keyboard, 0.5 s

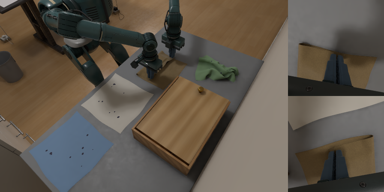R -10 710 646, 0 100 1, -76 0 65, 3. L 108 711 792, 0 100 0, 76 0 -64, 2. Base. Camera 739, -5 80 59, 100 6 0

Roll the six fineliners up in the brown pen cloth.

R> d15 r5 s9 z23 L> d13 r4 s14 z21
